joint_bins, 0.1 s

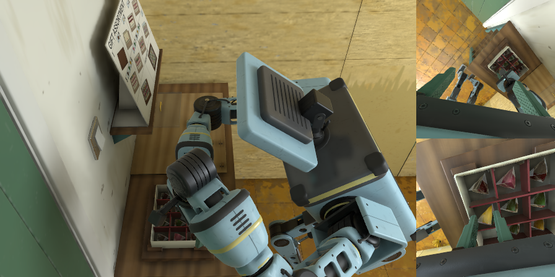R joints 121 7 -84 90 88 -96 -3, 480 40 78, 0 0 -100, 100 -6 0, 30. L joints 156 42 -79 82 -65 115 -102, 496 249 396, 9 -14 -99, 44 -88 16, 110. Torso joints 313. Camera 473 722 1150, -4 -69 -72, -100 7 -1

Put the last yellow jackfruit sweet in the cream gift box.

127 128 127 128 127 129 128 59 128 128 128 128 128 128 128 255 128
